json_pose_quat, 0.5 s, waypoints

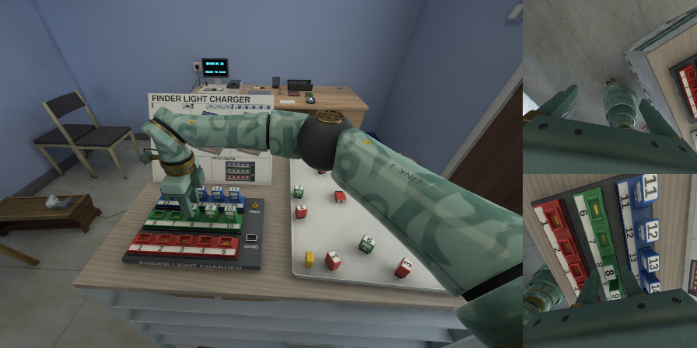R 560 9 86, 0 1 -100, 91 -41 -1, 37. L 380 377 231, -1 0 -100, 34 -94 0, 110. Base. Head -21 39. Camera 169 -31 471, 73 -28 -62, -36 -93 0
{"right": {"position": [0.560, 0.009, 0.086], "rotation": [0.005, -0.841, -0.542, -0.002], "gripper": 0.037}, "left": {"position": [0.380, 0.377, 0.231], "rotation": [0.002, -0.985, -0.173, 0.002], "gripper": 0.110}, "base": [0.000, 0.000, 0.000], "head": [-0.371, 0.674]}

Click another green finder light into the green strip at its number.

{"right": {"position": [0.559, -0.067, 0.149], "rotation": [0.004, -0.859, -0.512, -0.005]}}
